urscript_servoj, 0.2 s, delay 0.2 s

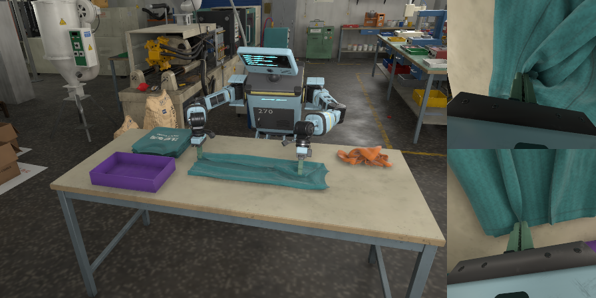R joints 117 35 -75 61 80 -97 -66, 660 -324 32, 0 0 -100, 100 -1 0, 2. L joints 121 24 -86 59 74 -74 -54, 743 205 38, 37 -1 -93, -93 1 -37, 2. Torso joints 302. Base. Camera 2098 219 788, -87 -25 -43, -26 96 -3
servoj([2.0393, 0.6193, -1.3063, 1.0613, 1.3914, -1.6846, -1.1438]) # right
rq_move(249) # right
servoj([2.1160, 0.4158, -1.4930, 1.0288, 1.2937, -1.2837, -0.9414]) # left
rq_move(250) # left
set_torso([0.302])
set_base([0.000, 0.000, 0.0000])

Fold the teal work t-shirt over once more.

servoj([2.0354, 0.6123, -1.3072, 1.0475, 1.3865, -1.6779, -1.1497]) # right
rq_move(255) # right
servoj([2.1050, 0.4063, -1.4928, 1.0088, 1.2834, -1.2612, -0.9481]) # left
rq_move(255) # left
set_base([0.000, 0.000, 0.0001])
